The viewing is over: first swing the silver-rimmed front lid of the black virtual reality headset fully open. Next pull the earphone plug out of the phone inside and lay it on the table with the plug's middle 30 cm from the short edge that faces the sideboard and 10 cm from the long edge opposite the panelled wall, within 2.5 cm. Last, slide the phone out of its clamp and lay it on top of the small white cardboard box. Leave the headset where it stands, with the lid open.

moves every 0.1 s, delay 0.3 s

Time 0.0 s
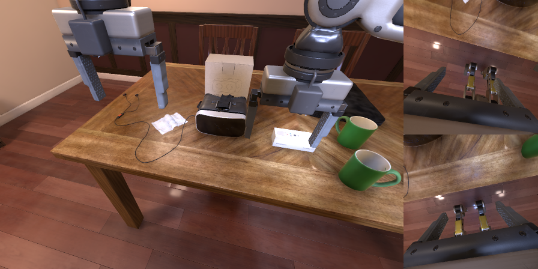C542 R537560306500600500598500480110e599516271 L468542310500600500598500480110e405485273 E512541

hold
E510495
E535484
E569470
E598457
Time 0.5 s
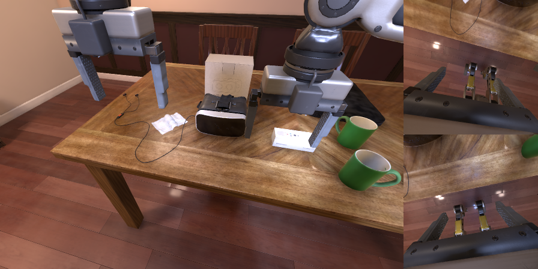C542 R537560306500600500598500480110e599516271 L468542310500600500598500480110e405485274 E512541

E612450
E607452
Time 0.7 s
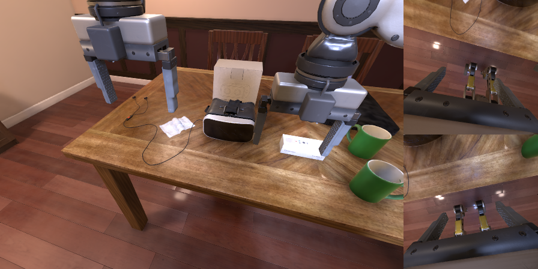C539 R547562300500600500595500468110e604517258 L479543313500600500595500468110e412486285 E519538

E584462
hold
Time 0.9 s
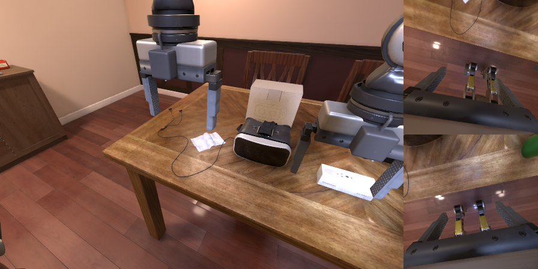C535 R560564291500600500587500452110e609519239 L495545314500600500588500452110e425488299 E530533

hold
hold
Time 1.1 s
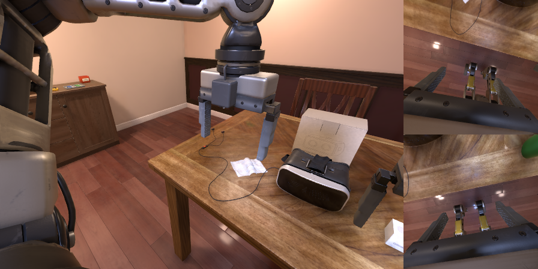C529 R574567274500600500574500432110e609522212 L517548313500600500574500432110e445491314 E543527

hold
hold
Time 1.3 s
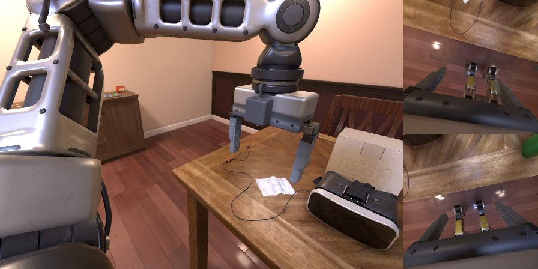C526 R579568266500600500566500425110e608524201 L526550310500600500566500425110e455493319 E549524

hold
hold
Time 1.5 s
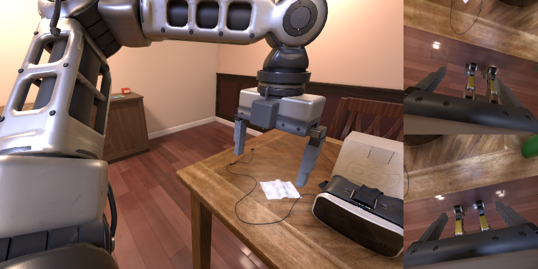C525 R580569265500600500565500424110e607524199 L528550310500600500565500424110e456493320 E550524

E497501
E479508
E449518
E414529
E387538
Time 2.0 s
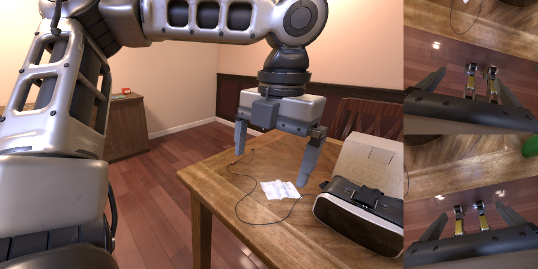C525 R580568265500600500565500424110e607524200 L527550310500600500565500424110e456493320 E550524

E372544
E372544
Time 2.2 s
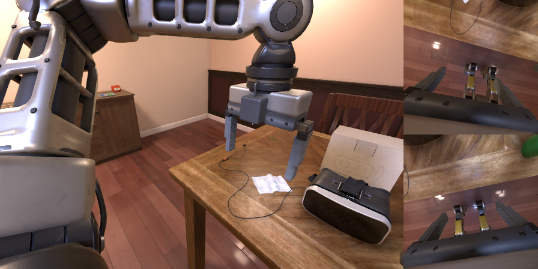C527 R576568271500600500571500430110e609523208 L520549312500600500571500430110e448492316 E545526

E388538
E417528
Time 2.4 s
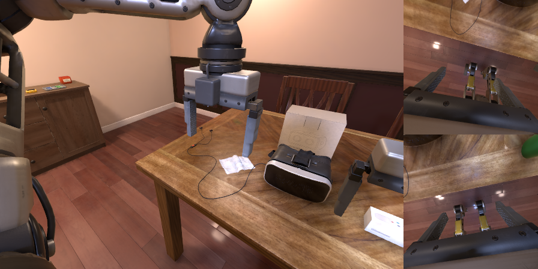C531 R563566288500600500585500447110e609521233 L500547314500600500585500448110e428490302 E532530

hold
hold
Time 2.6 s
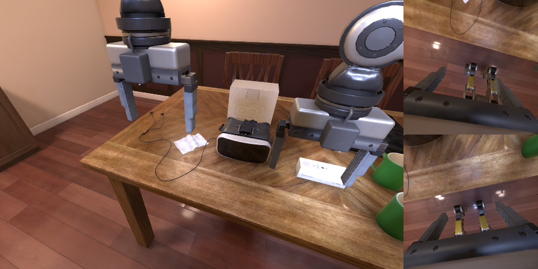C538 R536562306500600500598500480110e598518271 L467544309500600500598500480110e405486273 E512537

hold
hold
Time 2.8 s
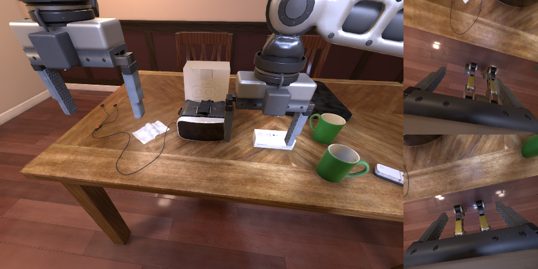C542 R521560311500600500600500498110e588516288 L452542302500600500600500498110e398485255 E502541

hold
hold
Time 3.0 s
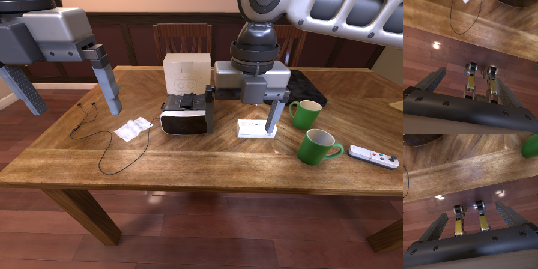C543 R517560312500600500600500502110e586516292 L450542301500600500600500502110e397484252 E500541

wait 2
L498500501
L495499502502498499500
L492498504503496498500
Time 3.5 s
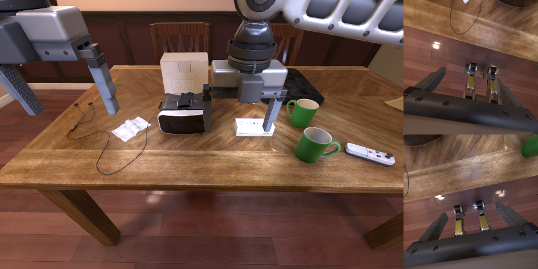C543 R517560312500600500600500502110e585516292 L449541300500600500600500502110e396484251 E499542

L488497506504494497500
L483497509505493496500e489505487
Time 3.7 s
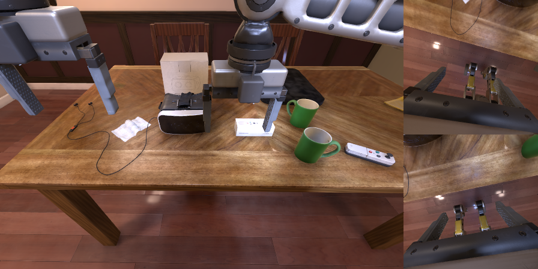C543 R517560312500600500600500502110e585516292 L448541301500600500600500503110e396484251 E499542

L479497510506492496500e487506483
L477496510507490495500e484510482
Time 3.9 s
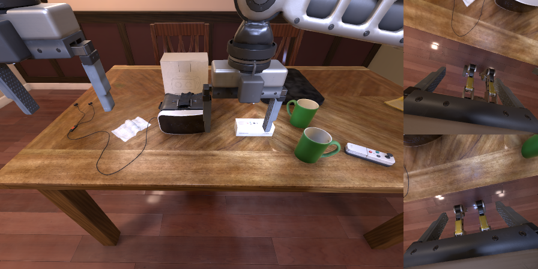C543 R517560312500600500600500502110e585516292 L446541302502600503600498507110e395485250 E499542

L474497511508489494500e481515480
L471498511509488492500e479519478
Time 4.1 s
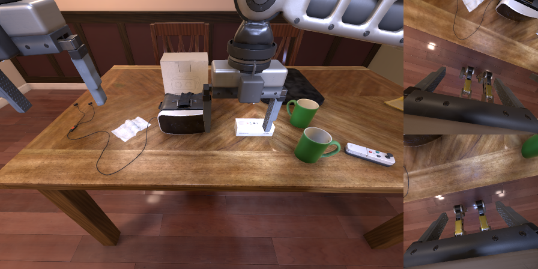C543 R517560312500600500600500502110e585516292 L442540304505600508599494512110e392487247 E499542

L469500511510487491500e479522477
L469502511510488491500e479526478
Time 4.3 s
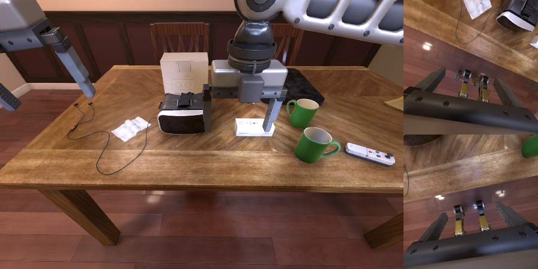C543 R517560312500600500600500502110e585516292 L437539306508599514597489520110e389489243 E499542

L470504511509488490500e480531480
L472507512509488488500e481536482
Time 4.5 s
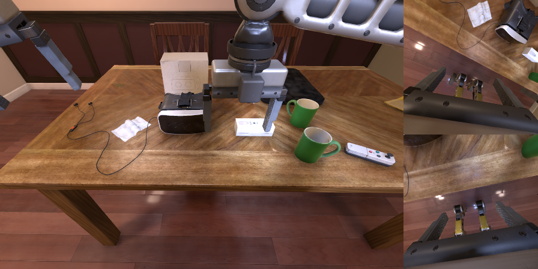C543 R517560312500600500600500502110e585516292 L430539308513597522594481528110e384493238 E499542

L476511513510489487500e482541484
L481514514510490486500e485544488
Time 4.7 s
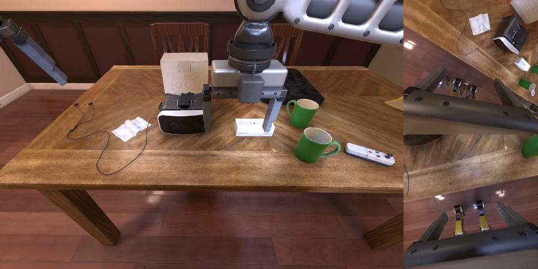C543 R517560312500600500600500502110e585516292 L422540311519593533588469536110e377502231 E499542

L487516515509491486500e488548493
L493518518508493486500e492549501
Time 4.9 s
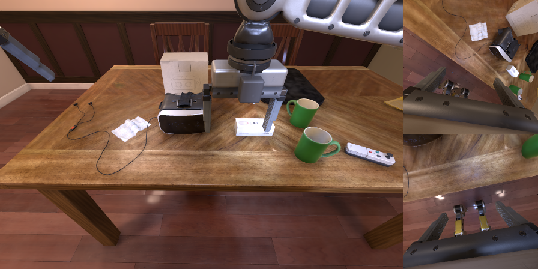C543 R517560312500600500600500502110e585516292 L417541313524589539583460540110e375507229 E499542

Re499500500 L498520521507495487500e496550507
L501522523506497489500e500551513
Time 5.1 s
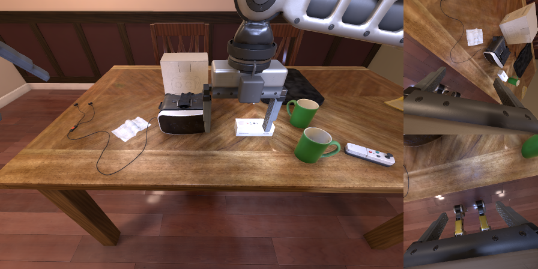C543 R517560312500600500600500502110e585516292 L413545316530583548575448542110e372517226 E499542

L505524525505498492500e505549521
L507528527502499495500e509547525
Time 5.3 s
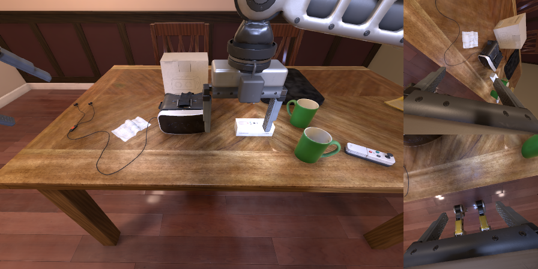C543 R517560312500600500600500502110e585516292 L412549321536576554566438542110e370528226 E499542

L510529529501501498500e514542532
L514530531500503502500e518537536
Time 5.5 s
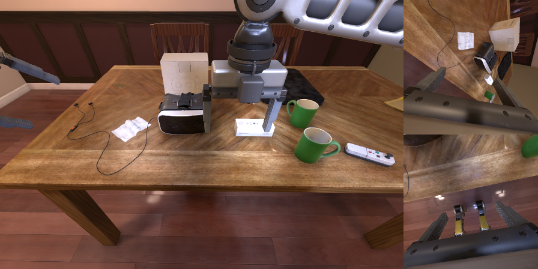C543 R517560312500600500600500502110e585516292 L413556327542569558560430540110e370545231 E499541

L520531530498505505500e522530540
L526529530497507507500e526525543
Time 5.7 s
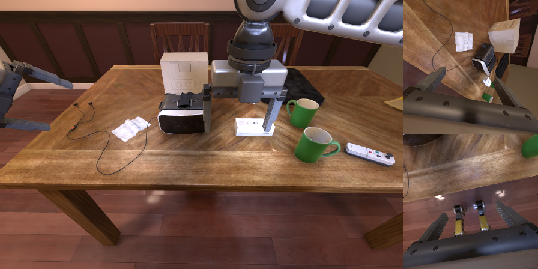C543 R517560312500600500600500502110e585516292 L415560332543568559558429539110e372550235 E499542

L532526529497508509500e530519544
L537521527497508511500e532512544
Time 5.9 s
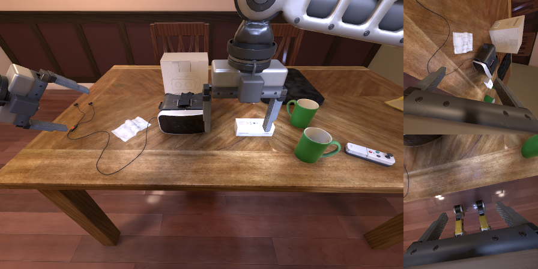C543 R517560312500600500600500502110e585516292 L420569341544571556562432538110e378561247 E499542

L540515525498509513500e533505543
L541509522498510514500e535500541
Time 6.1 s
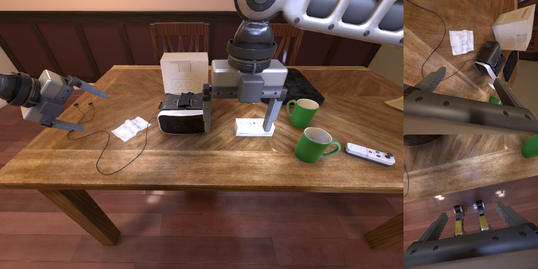C543 R517560312500600500600500502110e585516292 L426575347542575551569437535110e385566257 E499542

L541504519499509515500e535495537
L541499517501509515500e535492533
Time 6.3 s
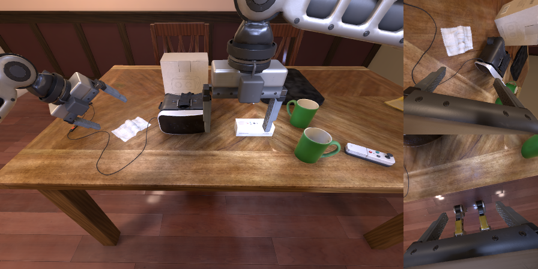C543 R517560312500600500600500502110e585516292 L435578353538580547577445531110e392567267 E499542

L538496514501509516500e534489530
L535493512502508516500e532487526
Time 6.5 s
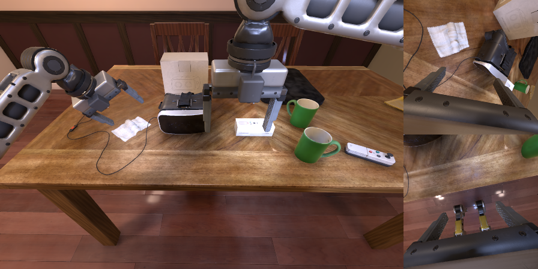C543 R517560312500600500600500502110e585516292 L442579357534583544583452527110e396567272 E499542

L532490510503507515500e530486522
L528488508503506514500e528486518
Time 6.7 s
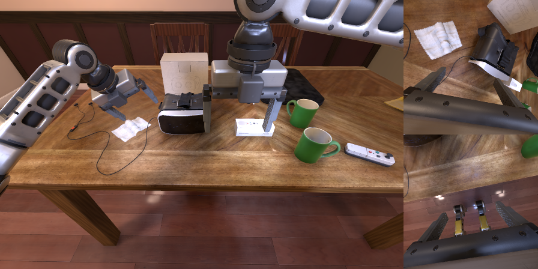C543 R517560312500600500600500502110e585516292 L453579361524588541592465519110e407564283 E499541

L524487506503505513500
L521488505503504511500
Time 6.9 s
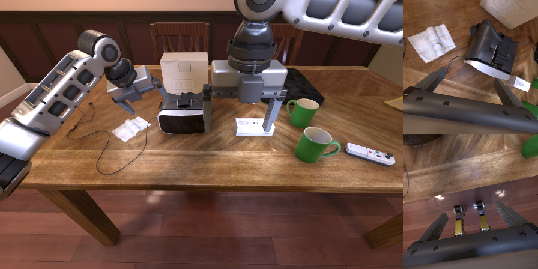C543 R517560312500600500600500502110e585516292 L459577363518589542595474515110e411562285 E499542

L517489504503503510500
L513490502502502508500
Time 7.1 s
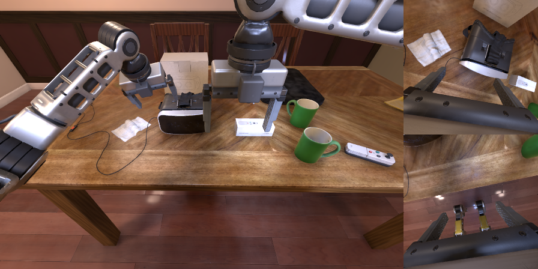C543 R517560312500600500600500502110e585516292 L466574365509590543599486509110e420557291 E499542

L509492501502502506500
L506495501
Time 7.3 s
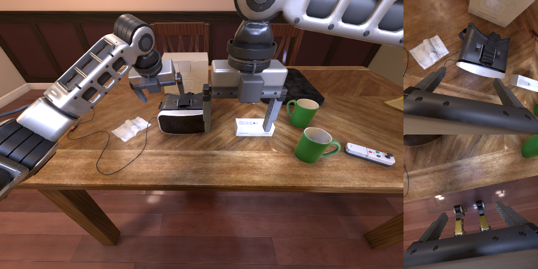C543 R517560312500600500600500502110e585516292 L469572366504589545599492507110e422555293 E499542

L503498501501500501500
L501500500500500501500
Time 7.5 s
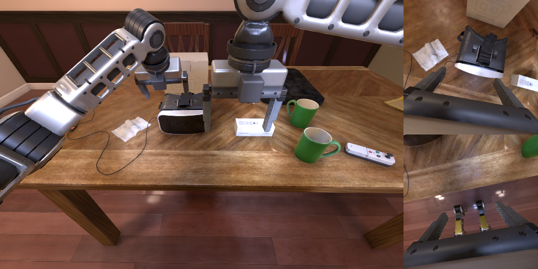C543 R517560312500600500600500502110e585516292 L472570366500589546600498505110e426553294 E499542

hold
hold
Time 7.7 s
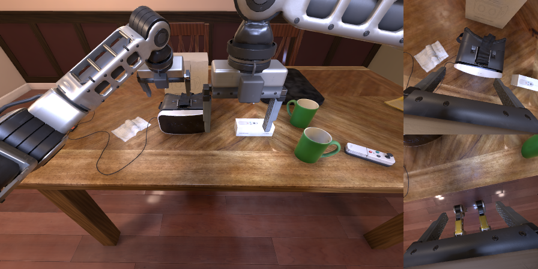C543 R517560312500600500600500502110e585516292 L473569366498588547600500505110e427552295 E499542

L500507504500500500460
L500515508500500500460
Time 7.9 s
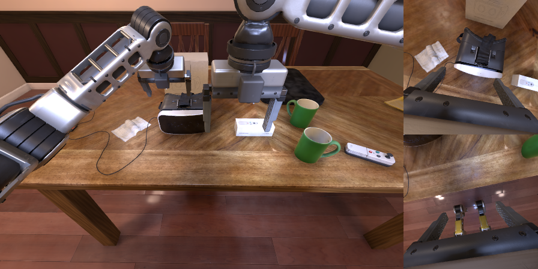C543 R517560312500600500600500502110e585516292 L473569366497588547600500505110e428552295 E499542

L500524512500500500460
L499528516
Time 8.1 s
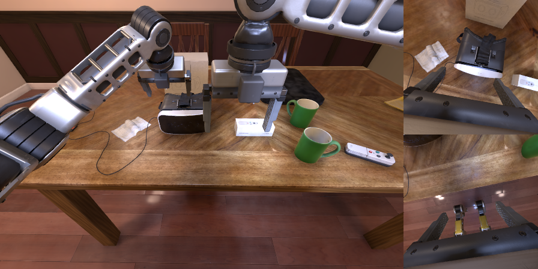C543 R517560312500600500600500502110e585516292 L473569366497588547600500505110e428552295 E499542

L499526518
L499522517501500500460
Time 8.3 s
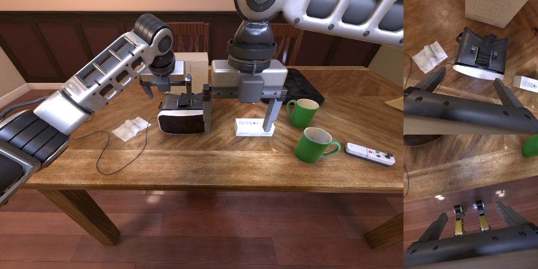C543 R517560312500600500600500502110e585516292 L473575369497588547600501505110e429554295 E499542

L499517515501500500460
L500512511500500499460
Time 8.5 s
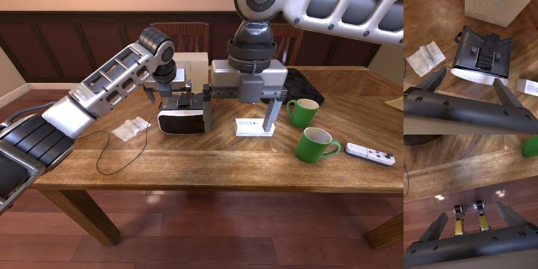C543 R517560312500600500600500502110e585516292 L472580372497589546600500505092e430555295 E499542

L500506506500500499462
L500501502500500500500
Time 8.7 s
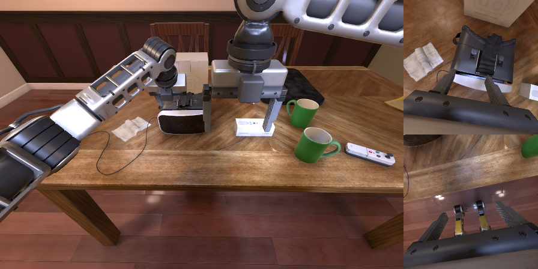C543 R517560312500600500600500502110e585516292 L472584376497588547600501505052e432556295 E499542

hold
hold
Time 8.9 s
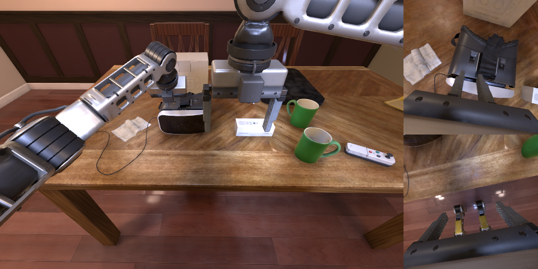C543 R517560312500600500600500502110e585516292 L472587378498588547600500505012e433556295 E499542

hold
R500502503502497498470 L499503499
